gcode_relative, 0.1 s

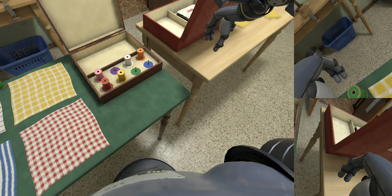R 470 -320 1013, 0 0 -100, 100 -9 0, 44, tips 15 17 124, 24 76 125, 6 76 125, -10 40 66, -22 39 60. L 622 565 883, 0 0 -100, -92 -39 0, 49, tips 15 -15 124, 24 -79 125, 6 -79 125, -10 -40 66, -21 -39 60. Base. Head -12 58. Camera 118 -14 1303, 52 -11 -85, -21 -98 0

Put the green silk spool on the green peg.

T1 G91 G1 X0.0 Y0.0 Z0.0 A0.0 B0.0 C0.0 S43.7
T2 G91 G1 X0.0 Y0.0 Z-2.1 A0.0 B0.0 C0.0 S48.6
